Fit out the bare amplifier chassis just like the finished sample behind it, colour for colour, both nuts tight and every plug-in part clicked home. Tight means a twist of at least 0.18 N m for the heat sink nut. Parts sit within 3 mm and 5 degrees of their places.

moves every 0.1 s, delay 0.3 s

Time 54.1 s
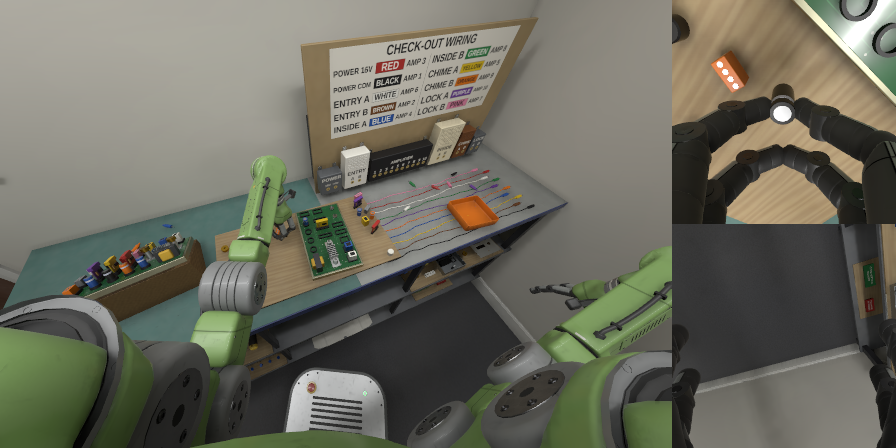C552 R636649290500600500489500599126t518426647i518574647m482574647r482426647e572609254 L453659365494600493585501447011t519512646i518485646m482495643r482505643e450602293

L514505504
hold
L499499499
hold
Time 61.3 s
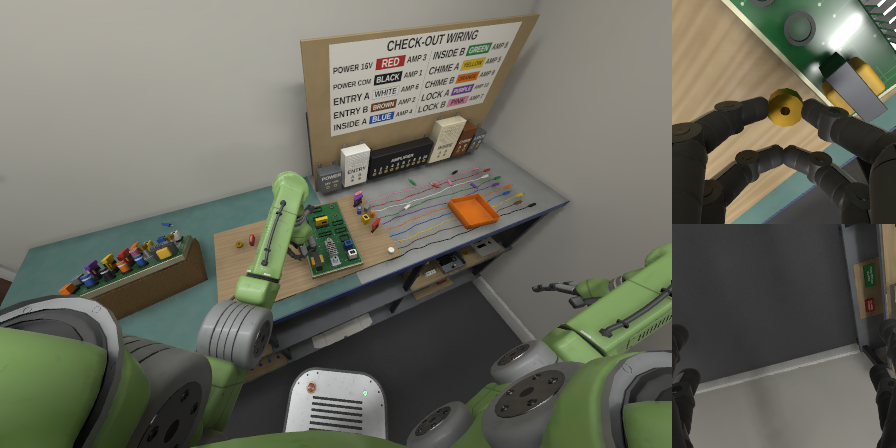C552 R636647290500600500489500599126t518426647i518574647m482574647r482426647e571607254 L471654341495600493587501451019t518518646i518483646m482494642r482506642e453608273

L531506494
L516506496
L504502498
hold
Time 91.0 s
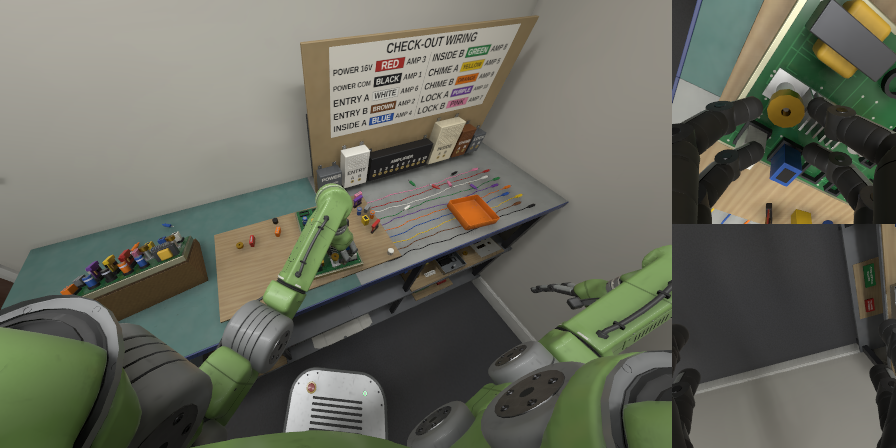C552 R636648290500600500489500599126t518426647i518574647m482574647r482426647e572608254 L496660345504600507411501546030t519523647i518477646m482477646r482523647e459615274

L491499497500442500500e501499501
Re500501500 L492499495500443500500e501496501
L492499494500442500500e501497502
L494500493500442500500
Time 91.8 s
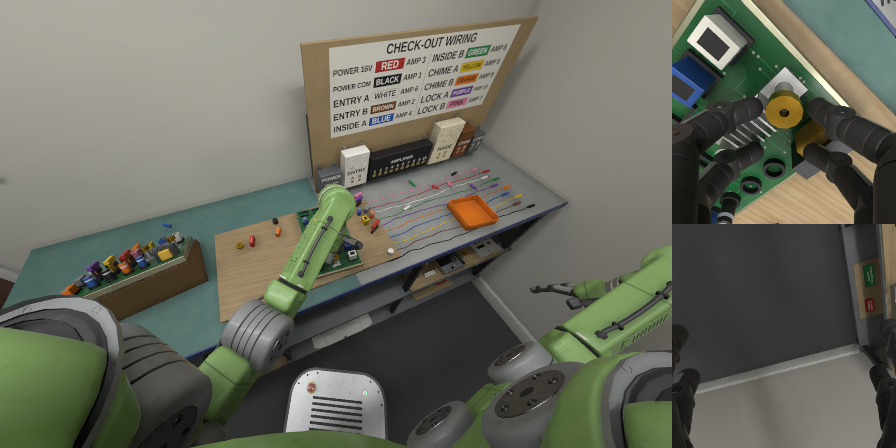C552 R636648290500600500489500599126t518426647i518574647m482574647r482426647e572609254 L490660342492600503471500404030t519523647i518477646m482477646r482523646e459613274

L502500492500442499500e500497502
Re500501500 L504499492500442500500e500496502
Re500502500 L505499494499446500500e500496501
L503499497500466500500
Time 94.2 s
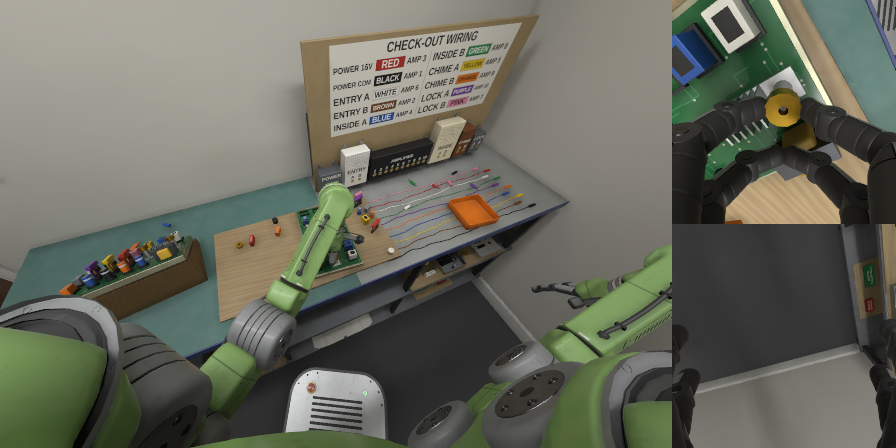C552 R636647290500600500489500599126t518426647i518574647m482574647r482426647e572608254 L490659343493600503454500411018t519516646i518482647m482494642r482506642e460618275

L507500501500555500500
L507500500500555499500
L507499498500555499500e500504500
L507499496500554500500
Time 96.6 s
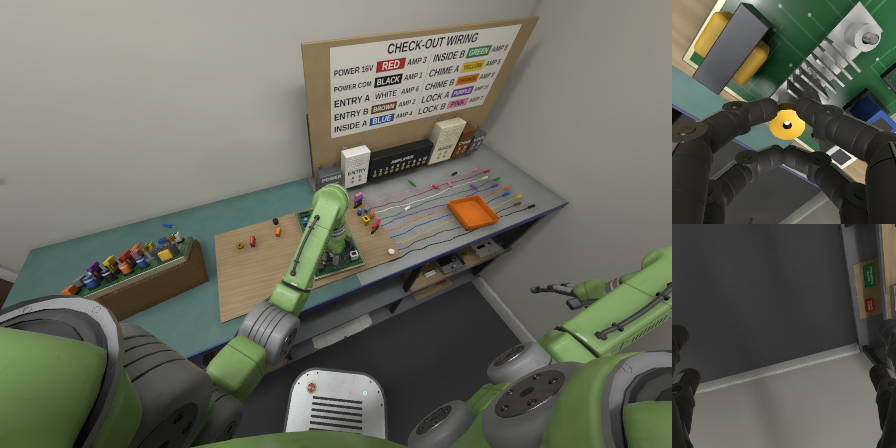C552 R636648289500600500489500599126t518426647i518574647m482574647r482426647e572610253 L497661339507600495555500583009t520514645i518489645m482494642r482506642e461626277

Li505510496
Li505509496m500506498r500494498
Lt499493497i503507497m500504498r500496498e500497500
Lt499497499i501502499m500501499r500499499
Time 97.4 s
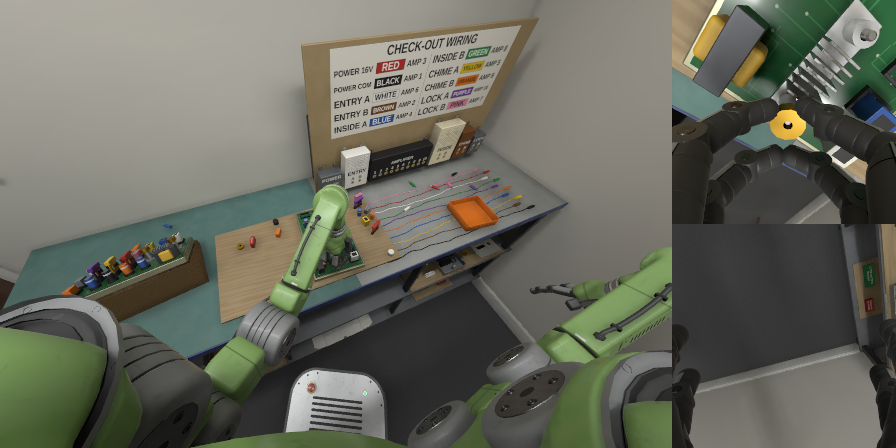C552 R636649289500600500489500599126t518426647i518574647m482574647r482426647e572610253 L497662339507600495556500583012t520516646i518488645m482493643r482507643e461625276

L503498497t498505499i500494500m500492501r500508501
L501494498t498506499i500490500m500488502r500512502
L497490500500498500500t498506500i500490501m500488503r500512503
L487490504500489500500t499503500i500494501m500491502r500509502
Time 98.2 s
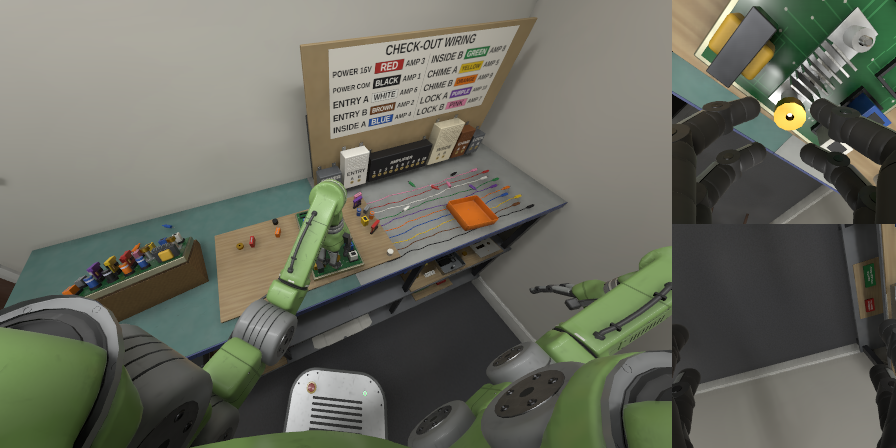C552 R635649290500600500489500599126t518426647i518574647m482574647r482426647e571610254 L492657341508600496541500591034t518525646i518475646m482478646r482522646e458622277

L440507524500450500500r500501500
L439507523500451501500
L439506523500451501500
L437506523500450501500
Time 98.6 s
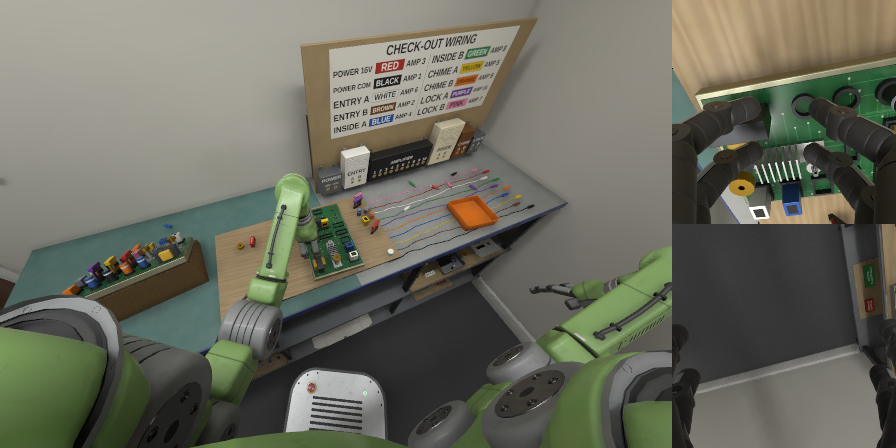C552 R636649290500600500489500599126t518426647i518574647m482574647r482426647e572610254 L469659352510600502471501596033t519524647i518476646m482477646r482523646e451622278

L436507521500450501500
L435507520501450501500
L438507518501452501500
L449509514501461501500
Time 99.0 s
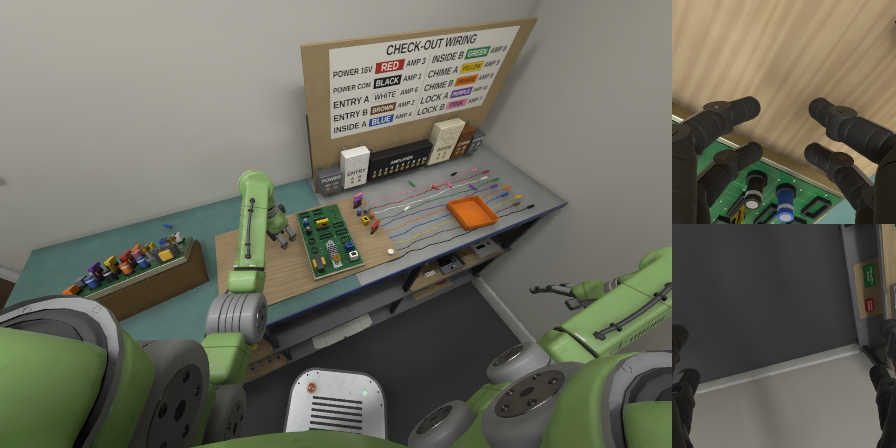C552 R636649290500600500489500599126t518426647i518574647m482574647r482426647e572610254 L441663362506600506413502550033t519524647i518476646m482477646r482524646e443620284

L464511509501473501500
L481508504501485501500
L495502501
L500499500
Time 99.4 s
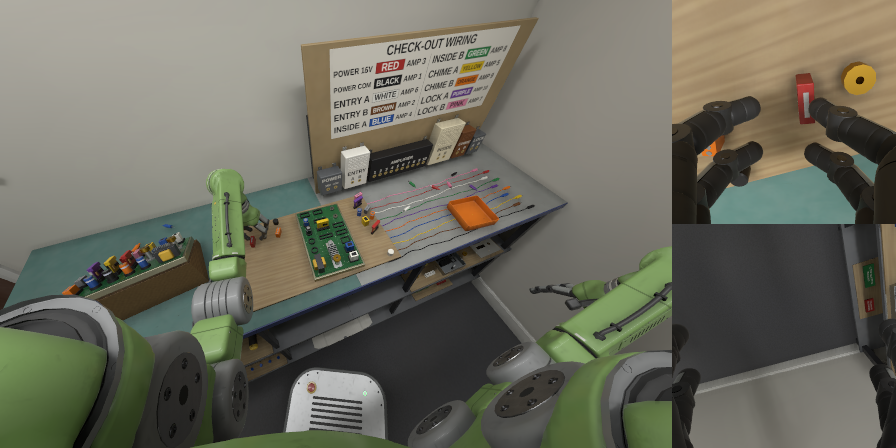C552 R636649290500600500489500599126t518426647i518574647m482574647r482426647e572610254 L419667369501600508400501493033t519524647i518476646m482477646r482524646e436619290

hold
hold
hold
hold
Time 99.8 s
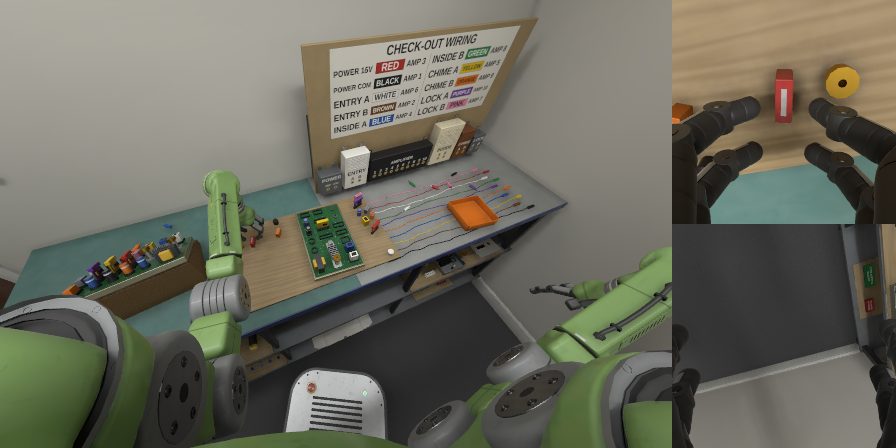C552 R636649290500600500489500599126t518426647i518574647m482574647r482426647e572610254 L417668369500600509401501489033t519524647i518476646m482477646r482524646e435619290

L501500499
Le500482500
Le500481500
Le500481500
Le500481500
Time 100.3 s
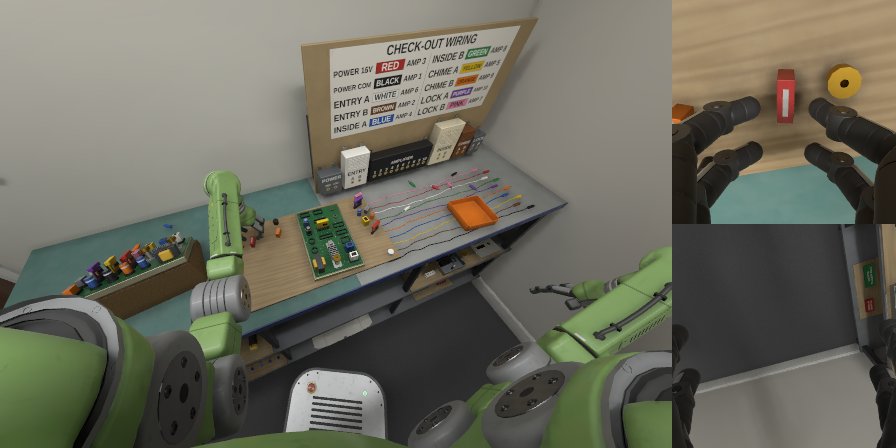C552 R636649290500600500489500599126t518426647i518574647m482574647r482426647e572610254 L418668369500600509401501489033t519524647i518476646m482477646r482524646e436619290

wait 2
L499504499t500494499i500505500m500505500r500495500
L498508499499499501500t500488499i500511500m500511500r500489500
L498507499t500488500i500512500m500511500r500488500
L499505499t500498499i500503499m500503499r500497499
Lt500490496i500515494m500515494r500485494
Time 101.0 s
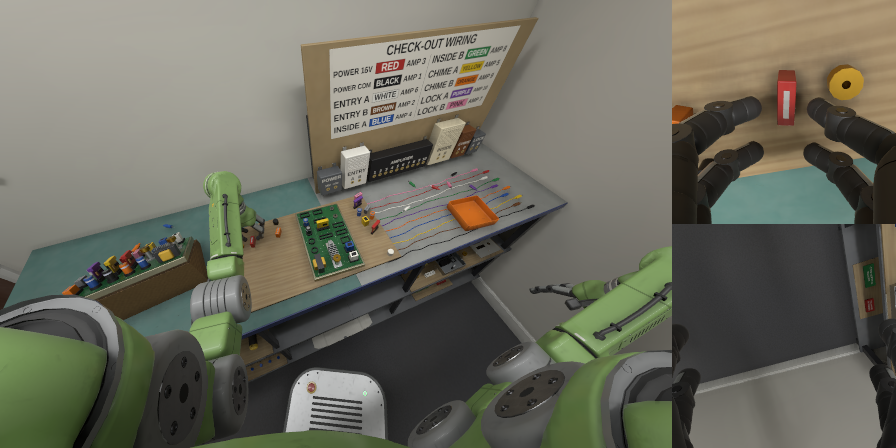C552 R636649290500600500489500599126t518426647i518574647m482574647r482426647e572610254 L417670369499600508401500488023t519519646i518480647m482480646r482520647e436620290

Lt499500500i500500501m500503500r500497500
Lt500491497i500512496m500512496r500488496
Lt500482492i500525487m500519490r500480490
Lt500475486i500535478m500529481r500471481
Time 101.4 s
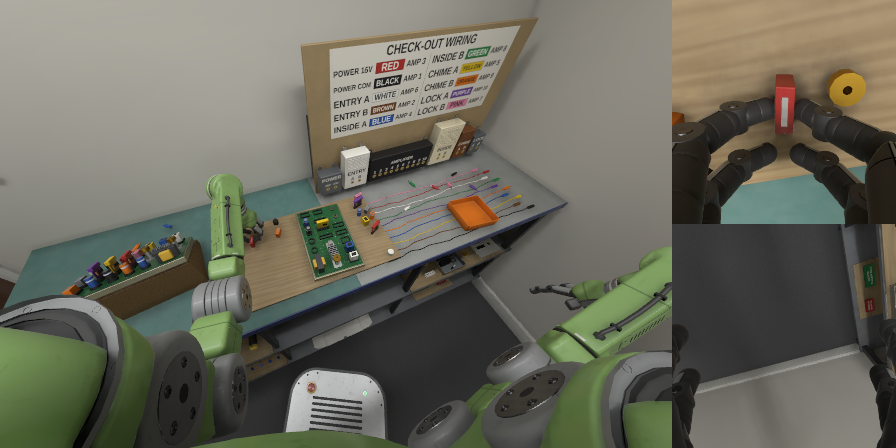C552 R636649290500600500489500599126t518426647i518574647m482574647r482426647e572610254 L417671369499600508401500488009t518512645i518487646m482493644r482508644e436620290

Lt500478488i500532481m500525484r500475484
Lt500479489i500531482m500524486r500476486
L502498500501501500500t500480490i500530484m500522487r500478487
L513490502501506500500
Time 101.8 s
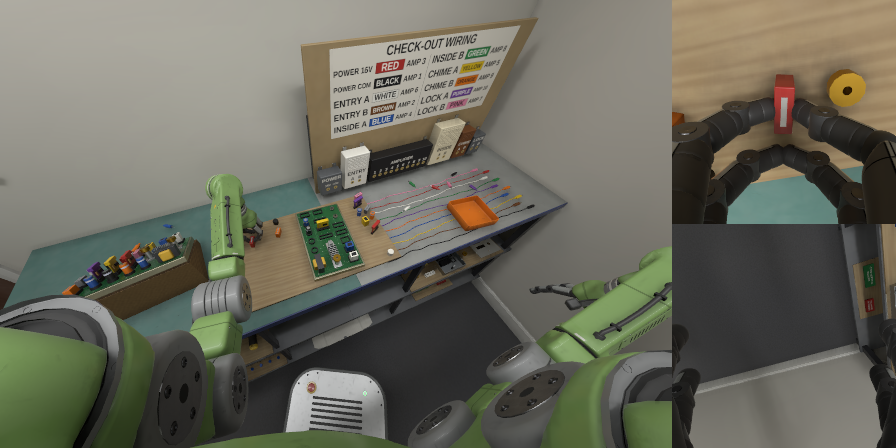C552 R636649290500600500489500599126t518426647i518574647m482574647r482426647e572610254 L417671369499600508401500488006t518511645i518488645m482495643r482505643e436620290

L528482505500513500500t500481490i500529484r500479487
L545478509500521500500m500521488r500479488
L558479511500527500500t500481491i500528485m500520489
L563480512499529499500r500480489
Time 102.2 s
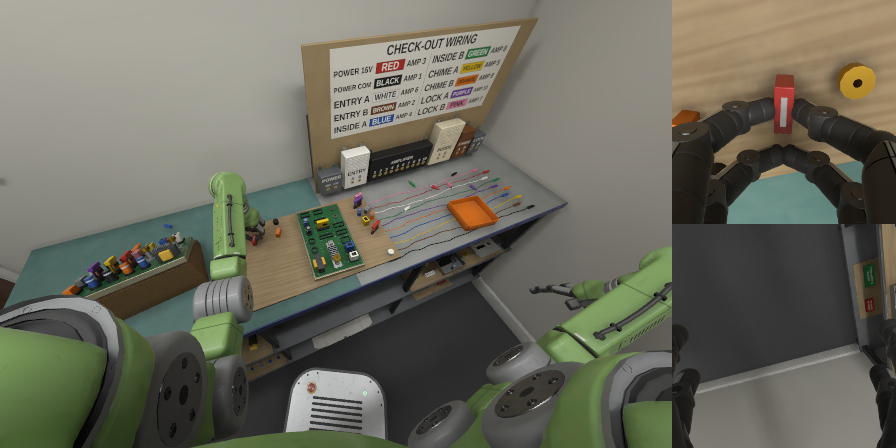C552 R636649290500600500489500599126t518426647i518574647m482574647r482426647e572610254 L424667371499600509400500498007t518511645i518488646m482495643r482505643e438619291

L563481511499530499500t500482491
L563480511500530499500i500527486
L562480510500530499500i500526487m500519490r500481490
L562481509500530499500t500483492i500525487m500518490r500482490
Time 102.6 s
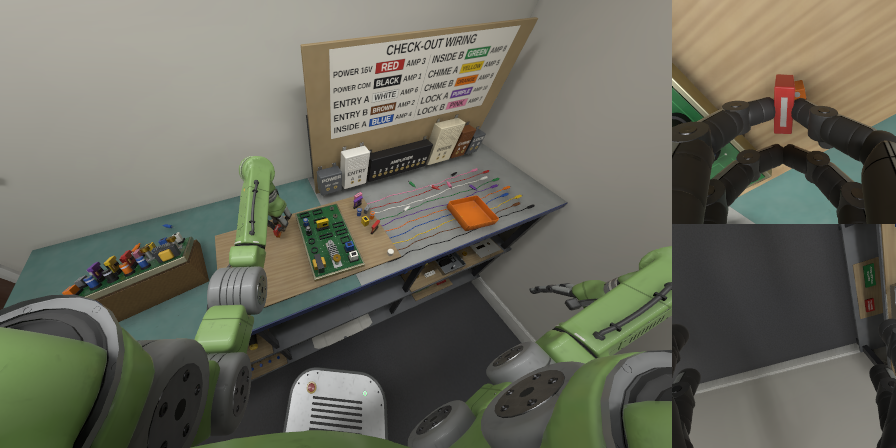C552 R636649290500600500489500599126t518426647i518574647m482574647r482426647e572610254 L450659376503600507408500540007t518511646i518488646m482495643r482505643e447614296

L562485509500529499500
L561491509500529499500m500517491r500483491
L558497509501529499500t500484493i499524488
L547505507501523499500
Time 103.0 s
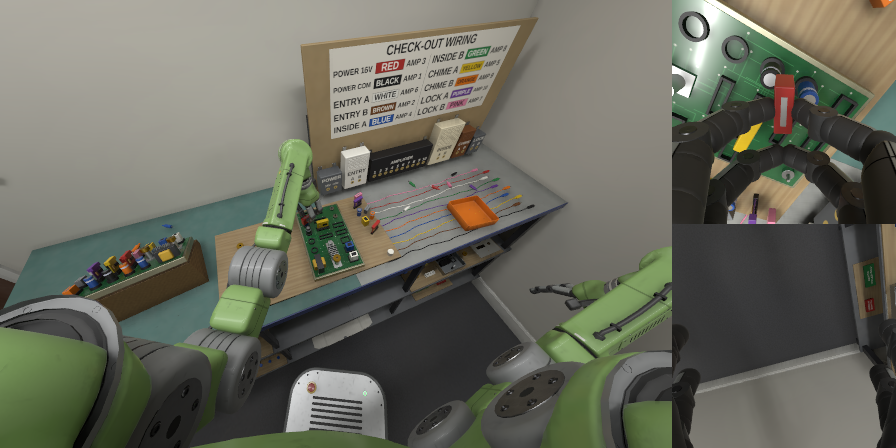C552 R636649290500600500489500599126t518426647i518574647m482574647r482426647e572610254 L478651380506600505435500576007t518511646i518488646m482495643r482505643e458606304

L533511504501516499500t500485493i499523489m500516492r500484492
L516517501501508499500i499522489m500515492r500485492
L502520499t500486493i499521490m500514493r500486493
L497520499501500499500i499520490m500513493r500487493
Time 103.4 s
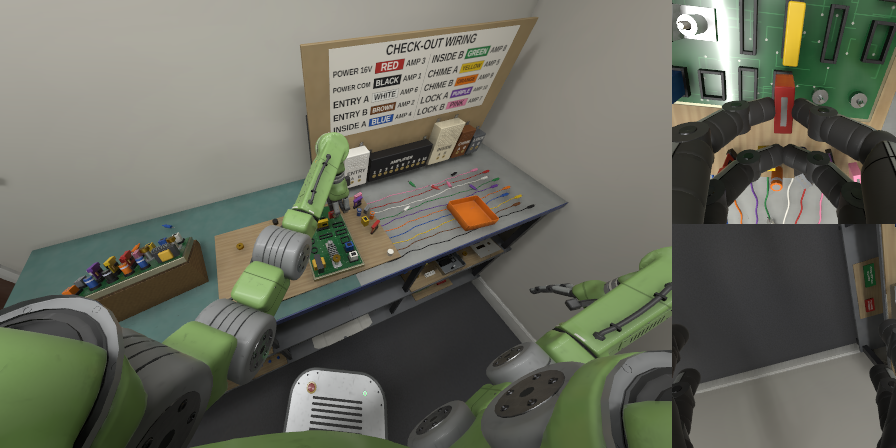C552 R635649290500600500489500599126t518426647i518574647m482574647r482426647e571610253 L500653383507600502466501594007t518511646i518488646m482495643r482505644e468602310

L497518499t500487494i499520491m500513494
L498511500i499520491
Li499520491
L499499499
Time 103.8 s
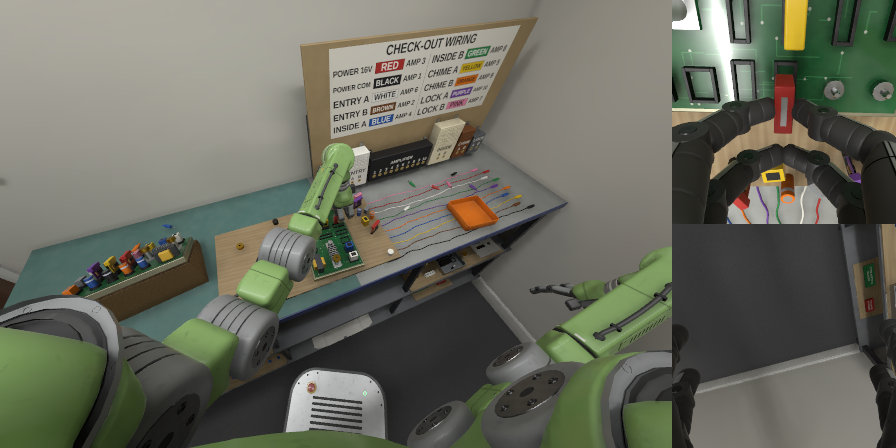C552 R636649290500600500489500599126t518426647i518574647m482574647r482426647e572610253 L501662384508600502469501595007t518511646i518488646m482495643r482505644e469606310

Li499519491m500512494r500488494
Lt500485492i499523488m500516491r500484491
L498499498501499500500t500476487i499534479m500527483r500473483
L498499498501499501500t500474485i499537476m500530480r500470480
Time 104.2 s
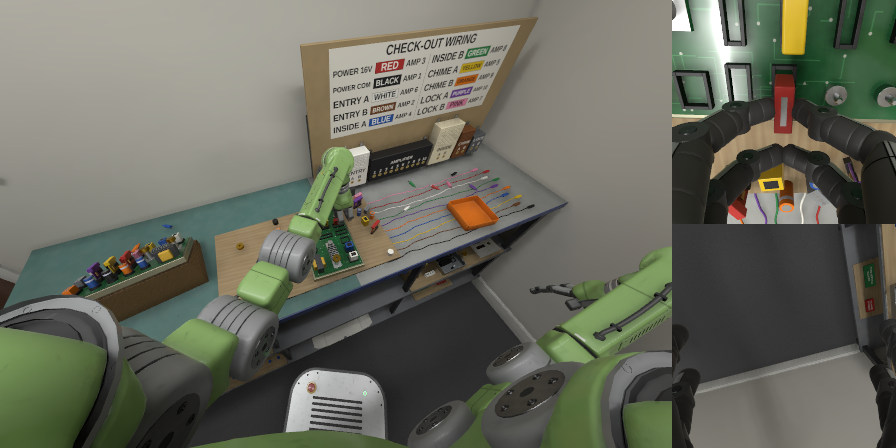C552 R636649290500600500489500599126t518426647i518574647m482574647r482426647e571610253 L501663384508600502469500595007t518511646i518488646m482494644r482505644e469607310

L499501499t500473484i499538475m500530479r500470479
L500503499i499538475m500530479r500470479
L499506499i499538475
L499507499
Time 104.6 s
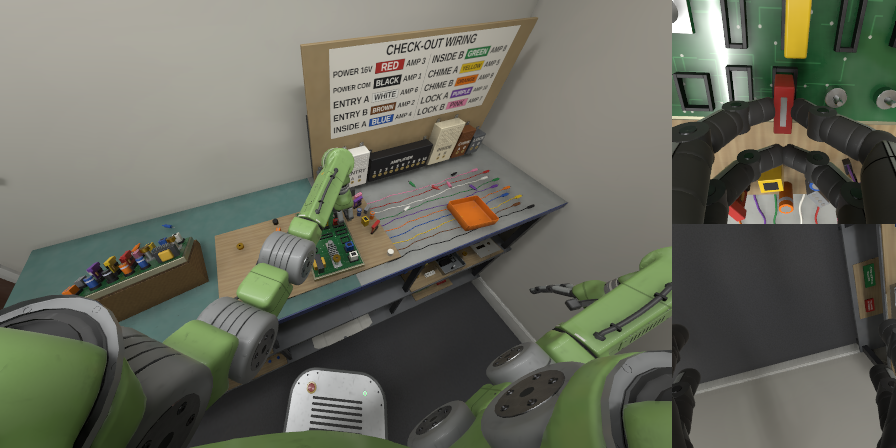C552 R636649290500600500489500599126t518426647i518574647m482574647r482426647e572610253 L501663384507600503468499595006t518510646i518488646m482495643r482505643e469607309

L499509498
L499511498
L499513498
L498515498
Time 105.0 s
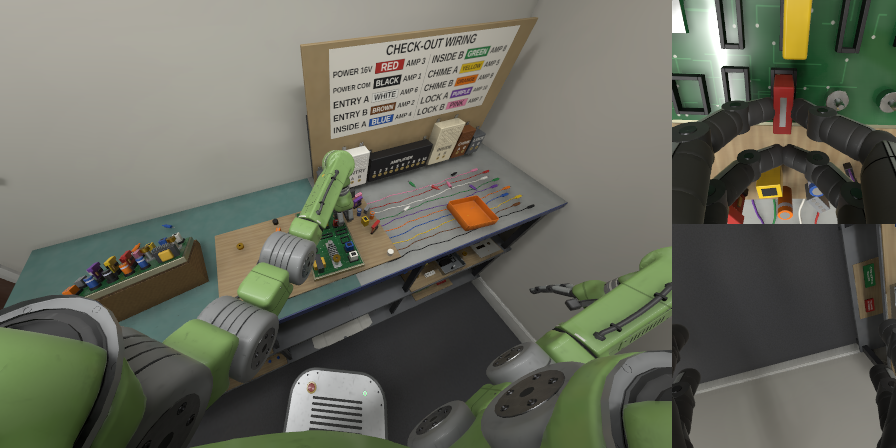C552 R636649290500600500489500599126t518426647i518574647m482574647r482426647e572610254 L501665384507600504468499595006t518510645i518488645m482495643r482505643e469608310

L499514499
L499513498
hold
hold
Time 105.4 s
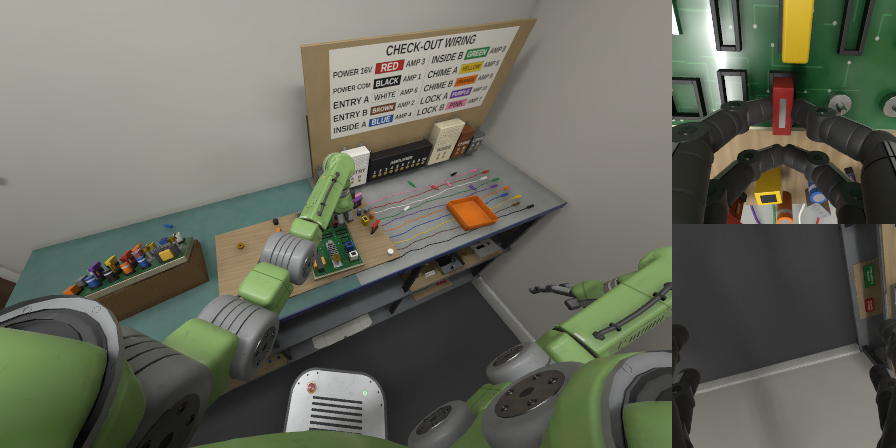C552 R636649290500600500489500599126t518426647i518574647m482574647r482426647e572611255 L501667385507600504468498595006t518509645i518487645m482495643r482505643e469608311

L499501500t500480490i500530485m500524486r500476486
L499502498t500493497i500511496m500509496r500491496
L499502498t500500499i500501500m500499500r500501500
L499501497t500501500i500499500
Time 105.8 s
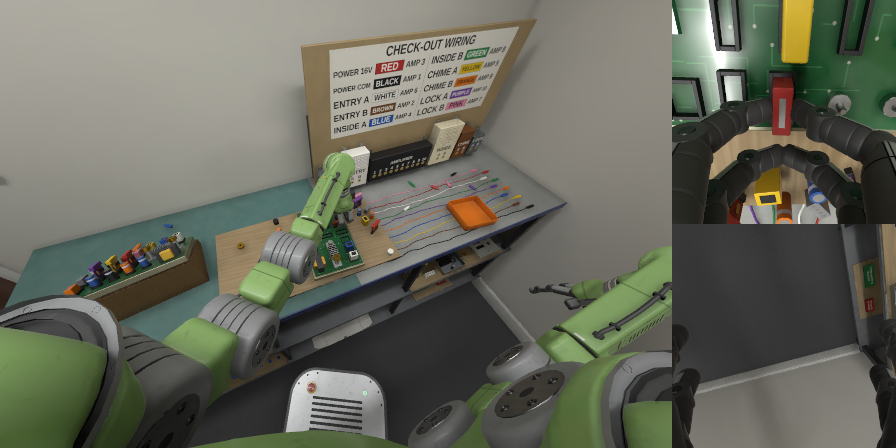C552 R636649290500600500489500599126t518426647i518574647m482574647r482426647e572611255 L501666385506600503468499595006t518510645i518487645m482495643r482505643e470607311

L499501498499500499500t500501500i500499500m500499500r500501500
L499498498t500502500i500498500m500498500r500501500
L499488498t500506500i500495500m500493500r500507500
L496477499501499499500t500514500i500488500m500485501r500516501
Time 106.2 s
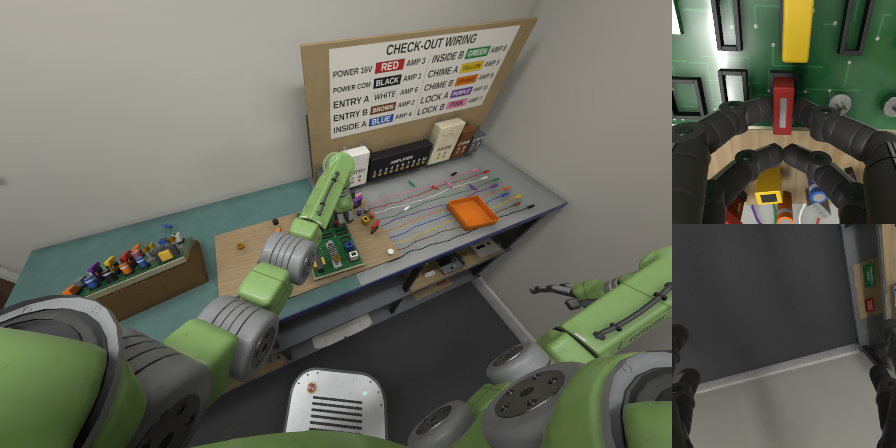C552 R636649290500600500489500599126t518426647i518574647m482574647r482426647e572610254 L501666384507600503468500595011t518512645i518485646m482493644r482507644e469608310

L485472501501491498500t500513501i500490501m500484502r500516502
L469475503501482498500t500508501m500488502r500513502
L451482507502471497500
L438491510503463496500m500497501
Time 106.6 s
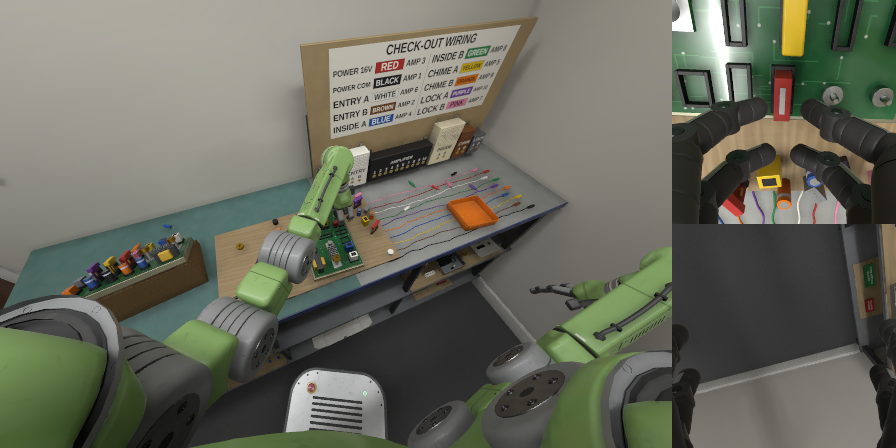C552 R635649289500600500489500599126t518426647i518574647m482574647r482426647e571610253 L498658384508600504462500593032t518524646i518476646m482481645r482519645e467606309

L432502509503460496500
L431510508504459496500
L431514507505459497500m500499500
L433515507506459499500
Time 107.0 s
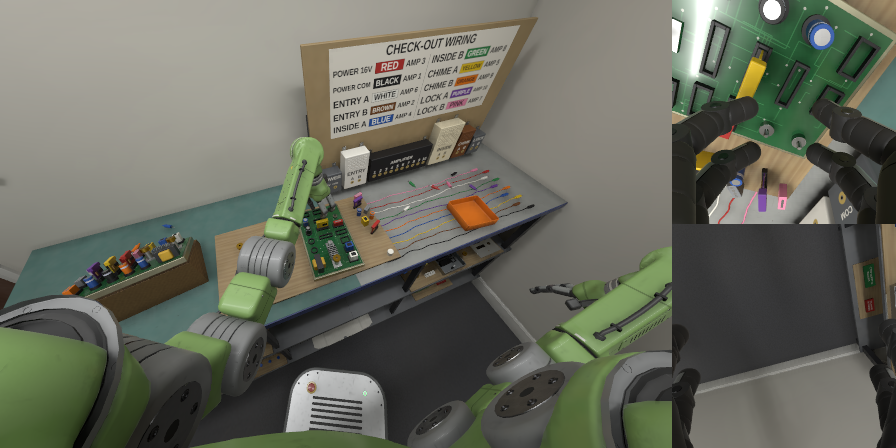C552 R636649290500600500489500599126t518426647i518574647m482574647r482426647e572610254 L474654388510599513421500562036t518527647i518474647m482475646r482526646e455608306

L436518505506461500500
L442519504505465500500
L462519502503477501500
L482517501502489501500
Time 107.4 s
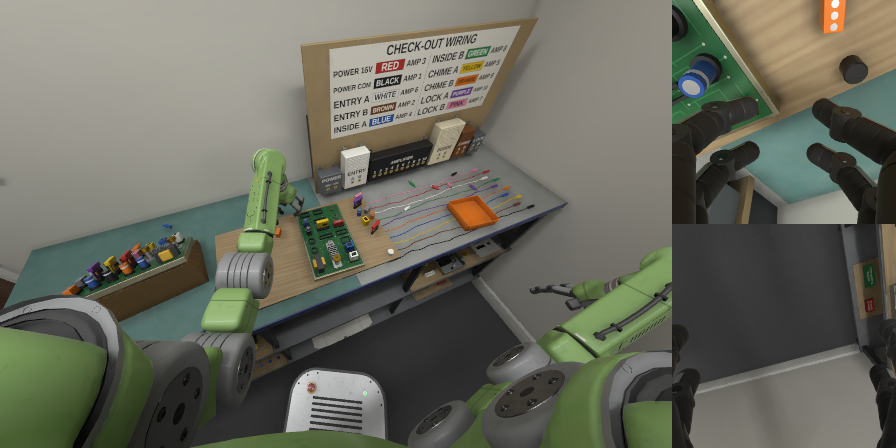C552 R636649290500600500489500599126t518426647i518574647m482574647r482426647e572610254 L444661392501597524400500504036t518527647i518474647m482474647r482526646e445614301

L495510500
hold
hold
L500500499
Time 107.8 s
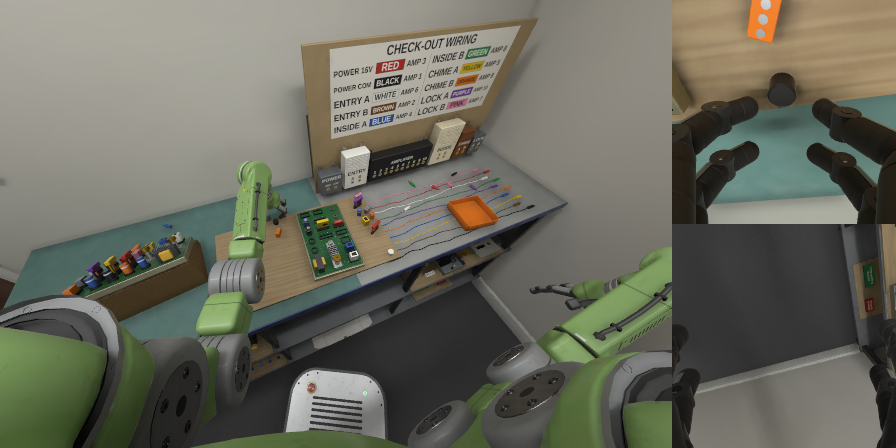C552 R636649290500600500489500599126t518426647i518574647m482574647r482426647e572610253 L433668393495596527402500482036t518527647i518474647m482474646r482526646e442617300

Lt500497500i500503500m500503500r500498500e500494499
L501506499t500492500i500508500m500508500r500493500
L502511499t500488500i500512500m500512500r500489500
L501511499t500488500i500512500m500512500r500489500
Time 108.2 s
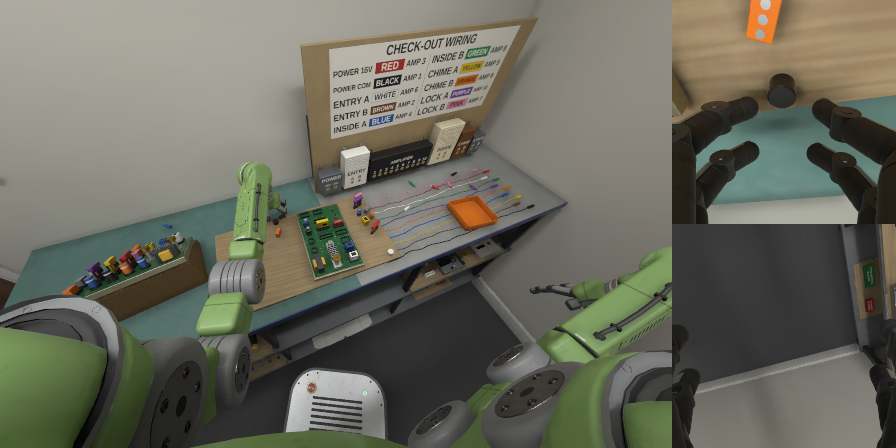C552 R636650290500600500489500599126t518426647i518574647m482574647r482426647e572611254 L434669393495596527402500482035t518526647i518475647m482474646r482525646e442617300

L500505499t500498499i500504499m500504499r500497499
L500503499t500489495i500517492m500515493r500486494
L500503499t500479489i500530483m500526485r500474486
Lt500474486i500535479m500531481r500469482
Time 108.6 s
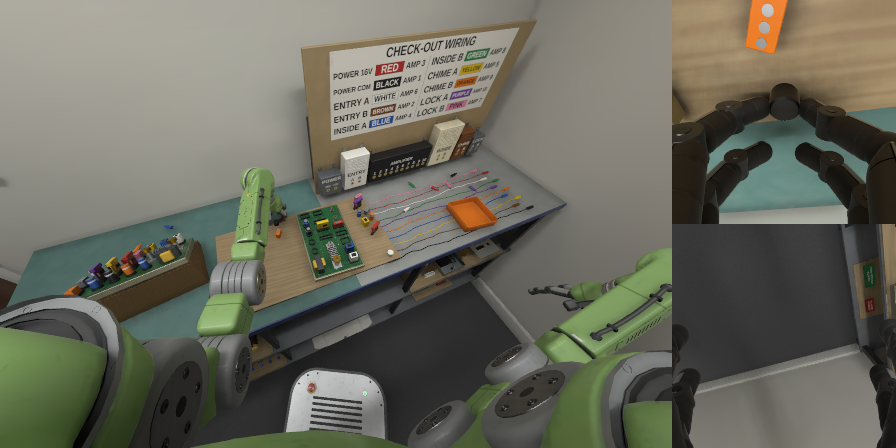C552 R636651290500600500489500599126t518426647i518574647m482574647r482426647e572611254 L434673393495596527402500482018t518517647i518483647m482486646r482515646e442618300

Li500534481m500522487r500477487
Lt500473486i500535480m500523486r500477486
L501499498t500474487
L511492499
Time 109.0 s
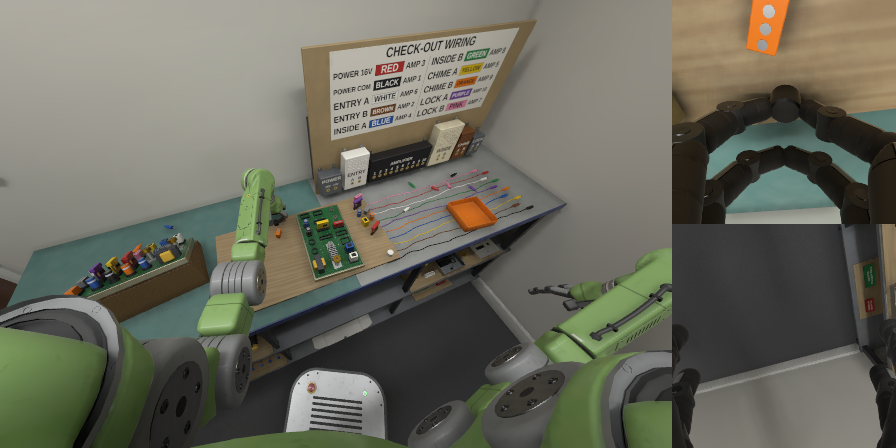C552 R636651290500600500489500599126t518426647i518574647m482574647r482426647e572611254 L434674393495596527402500482015t518516645i518485645m482496641r482506642e442618300

L523483500500498500500
L537479501500497500500
L548481502500497500500
L552485502500496500500
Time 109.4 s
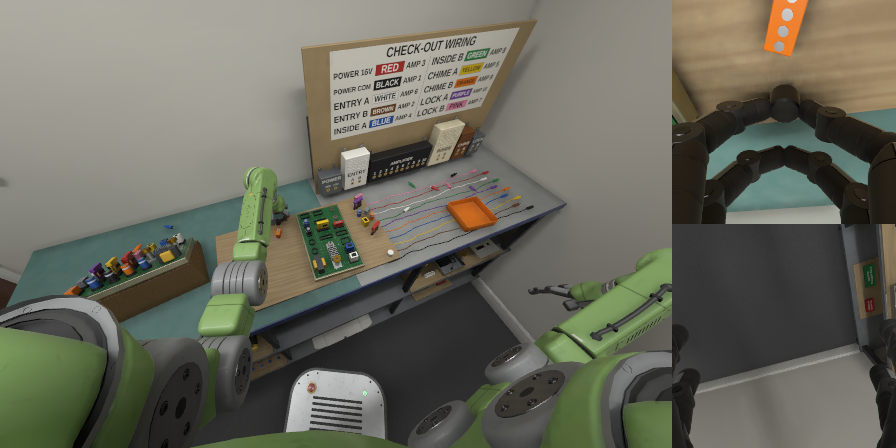C552 R636650290500600500489500599126t518426647i518574647m482574647r482426647e572611253 L440670393495596527402500481015t518516645i518485645m482496641r482506642e445617299

L553489502500496500500
L553492502500497500500
L551495502500497500500
L552494502500497499500
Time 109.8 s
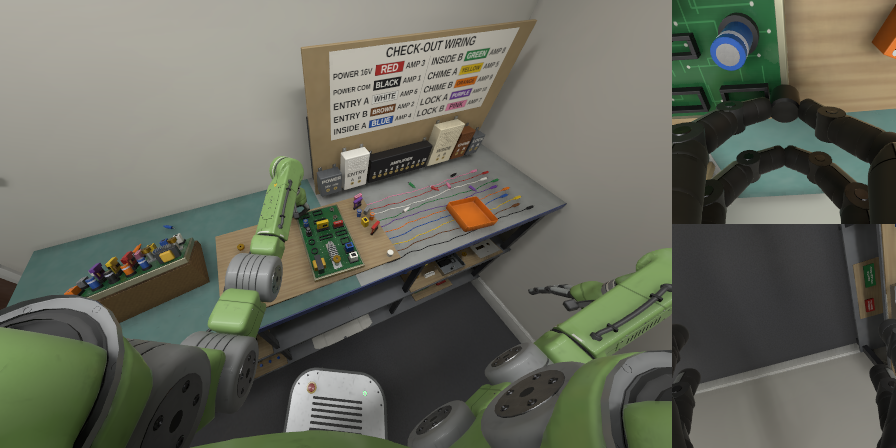C552 R636651290500600500489500599126t518426647i518574647m482574647r482426647e572611254 L462664395493596527403500475015t518516645i518485645m482496641r482506642e454612302

L550493502500497499500
L541498501500497499500
L528504500501498500500
L514505499
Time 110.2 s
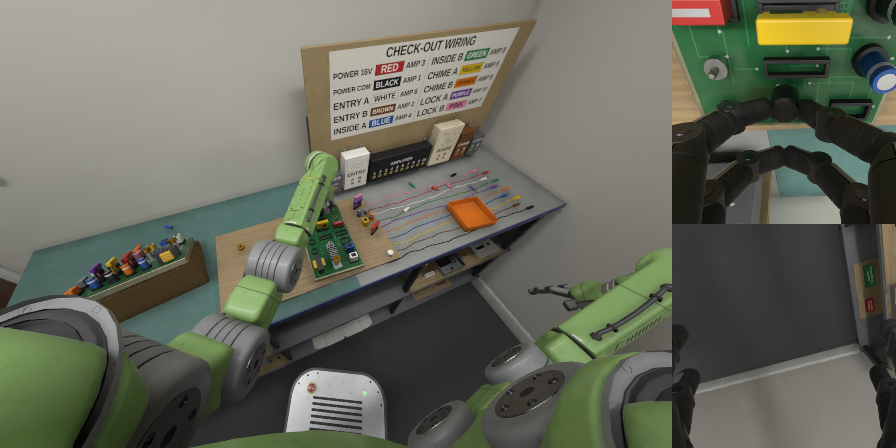C552 R636651290500600500489500599126t518426647i518574647m482574647r482426647e572611253 L485661396491596526404499471015t518516645i518485645m482496641r482506642e466606306

hold
L498499499500500499500
hold
Lt500471485i500539476m500526483r500473483
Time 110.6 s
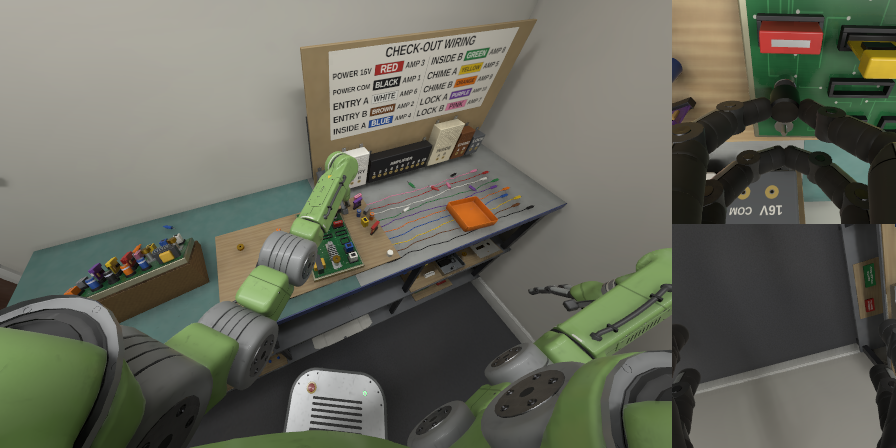C552 R635651290500600500489500599126t518426647i518574647m482574647r482426647e571611253 L493663396490596526405499469015t518516645i518485645m482496641r482506642e470605307

L499499500500500499500t500469483i500542474m500528481r500471481
L498499501500500498500i500542473m500529480r500470480
Li500543472
L498501499
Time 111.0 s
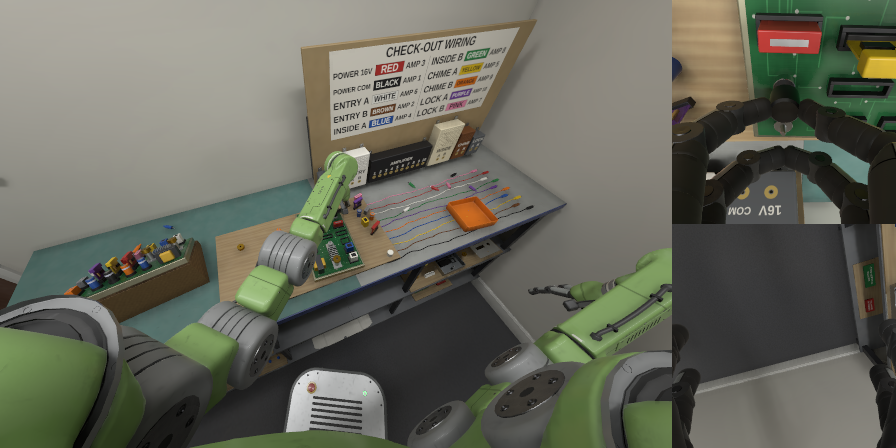C552 R636651290500600500489500599126t518426647i518574647m482574647r482426647e571611253 L493663396491596526405500469015t518515645i518485645m482496641r482505642e470605308

L499504499
L499507499
L499510498
L499514497
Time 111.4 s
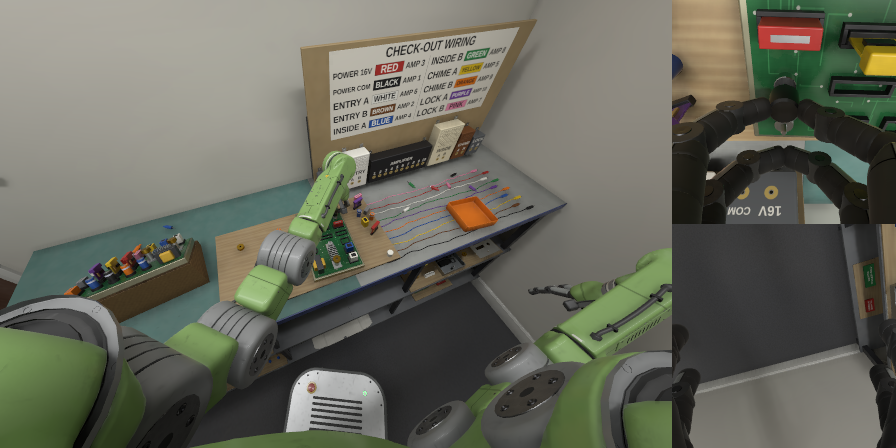C552 R636650290500600500489500599126t518426647i518574647m482574647r482426647e571611253 L492664397493596526405501469015t518515645i518484646m482496641r482505642e469605308

L499516497
L499517497
L499517497
L499513498
